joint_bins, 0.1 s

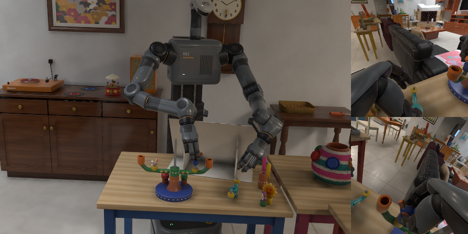R joints 35 36 -48 89 18 -62 71, 673 -134 177, 8 17 -98, 97 -22 4, 15, tips 17 31 122, 25 63 125, 6 62 124, -14 43 56. L joints 46 16 -24 50 68 -52 -1, 712 61 145, -19 -53 -82, -95 33 1, 55, tips 17 -11 124, 27 -82 125, 6 -83 124, -13 -40 67. Torso joints 736. Base. Camera 2054 -511 754, -94 19 -28, 19 98 3

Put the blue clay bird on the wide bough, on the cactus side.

126 128 127 127 122 131 130 0 128 128 128 128 128 128 128 128 128 128 128 128 128 128 128 127 128 128 128 145 128 128 128 128 128 128 128 128 128 128 128 128 128 128 128 128
